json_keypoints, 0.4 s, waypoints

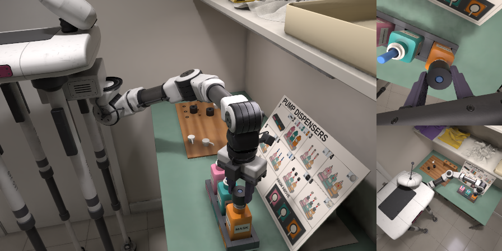R 592 -510 177, 0 0 -100, 59 -81 0, 40. Base. Camera 406 -1012 703, 11 85 -52, 98 -17 -6
{"arm": {"points": [591.7, -510.7, 296.9, 574.1, -486.4, 177.0, 609.0, -534.6, 176.8]}, "base": [0.0, 0.0, 0.000]}

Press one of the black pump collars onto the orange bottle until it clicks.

{"arm": {"points": [591.6, -510.8, 285.1, 577.2, -490.7, 165.2, 605.7, -530.3, 165.1]}, "base": [-0.1, -0.1, 0.000]}
